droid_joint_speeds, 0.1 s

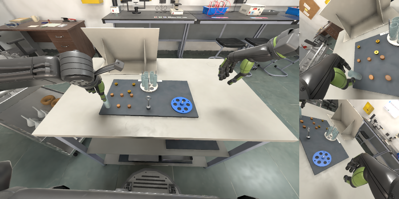R joints 86 69 -53 113 93 -85 14, 437 -278 1029, 0 0 -100, 86 51 0, 16, tips 15 31 124, 22 62 125, 4 62 125, -13 62 121, -28 65 109. L joints 110 54 -97 132 69 -99 102, 416 223 940, 0 0 -100, -88 -48 0, 15, tips 15 -25 125, 15 -67 126, 6 -43 74, -10 -40 66, -21 -39 60. Torso joints 307. Base. Head 2 48. Camera 100 3 1274, 67 3 -74, 4 -100 0

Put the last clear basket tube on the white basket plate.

[0.00, 0.00, 0.00, 0.00, 0.00, 0.00, 0.00, 0.83, 0.000, 0.000, 0.000, 0.000, 0.000, 0.000, 0.000, 0.000, 0.000, 0.000, 0.000, 0.000, 0.000, 0.000, 0.000, -0.01, -0.01, -0.01, -0.01, -0.02, 0.01, 0.01, 1.00, 0.000, -0.029, 0.006, 0.005, 0.040, 0.001, 0.000, 0.000, 0.000, 0.000, 0.000, 0.000, 0.000, 0.000, 0.000, 0.000, 0.000, 0.000, 0.00, 0.00, 0.00]
